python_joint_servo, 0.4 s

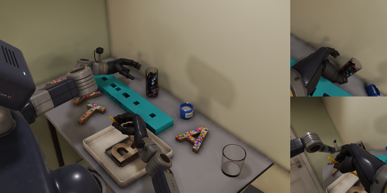R joints 41 58 -100 95 5 23 114, 426 104 158, -32 93 -16, 81 36 46, 4, tips 14 35 125, 21 53 125, 4 54 125, -13 54 122, -28 50 109. L joints 8 86 114 47 -25 -68 -29, 734 361 118, 49 -79 -38, -85 -53 0, 84, tips 15 2 124, 24 -96 126, 6 -96 125, -10 -40 66, -21 -39 59. Torso joints 462. Base. Camera -89 -632 926, 53 60 -59, 73 -68 -2
right.servo_j([0.716, 1.013, -1.738, 1.655, 0.088, 0.402, 1.992])
right.gripper.move(0.004)
right.move_thumb(0.014, 0.035, 0.125)
right.move_index(0.021, 0.053, 0.125)
right.move_middle(0.004, 0.054, 0.125)
right.move_ring(-0.013, 0.054, 0.122)
right.move_little(-0.028, 0.050, 0.109)
left.servo_j([0.134, 1.505, 1.987, 0.829, -0.438, -1.194, -0.505])
left.gripper.move(0.084)
left.move_thumb(0.015, 0.002, 0.124)
left.move_index(0.024, -0.096, 0.126)
left.move_middle(0.006, -0.096, 0.125)
left.move_ring(-0.010, -0.040, 0.066)
left.move_little(-0.021, -0.039, 0.059)
torso.move(0.462)
base.move(0.000, 0.000, 0.000)

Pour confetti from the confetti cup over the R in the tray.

right.servo_j([0.788, 1.006, -1.785, 1.730, 0.081, 0.384, 1.982])
right.gripper.move(0.000)
right.move_thumb(0.018, 0.053, 0.119)
right.move_index(0.020, 0.045, 0.123)
right.move_middle(0.004, 0.049, 0.123)
right.move_ring(-0.012, 0.049, 0.121)
left.move_thumb(0.015, 0.003, 0.124)
